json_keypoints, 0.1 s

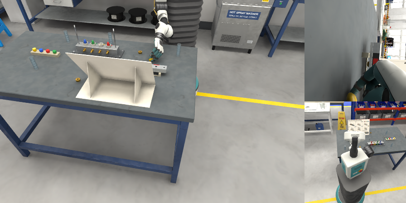R 555 -346 864, 24 -68 -69, 95 33 0, 6, tips 15 31 124, 16 59 125, 6 44 71, -10 40 63, -21 39 57. Base. Camera 1728 -549 1663, -69 12 -71, 17 99 1
{"arm": {"points": [526.7, -264.3, 946.9, 543.2, -350.4, 863.9, 567.4, -342.0, 864.0], "thumb": [15.0, 30.8, 124.2], "index": [16.1, 59.1, 125.2], "middle": [6.4, 43.7, 71.1], "ring": [-9.8, 40.4, 63.1], "little": [-20.9, 39.0, 57.0]}, "base": [0.0, 0.0, 0.000]}

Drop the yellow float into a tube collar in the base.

{"arm": {"points": [526.4, -264.4, 955.1, 545.6, -349.6, 872.2, 564.5, -343.1, 872.2], "thumb": [16.6, 42.4, 121.1], "index": [17.7, 48.2, 121.7], "middle": [6.4, 43.7, 68.9], "ring": [-9.8, 40.4, 60.7], "little": [-20.2, 39.6, 54.8]}, "base": [-0.1, -0.2, 0.000]}
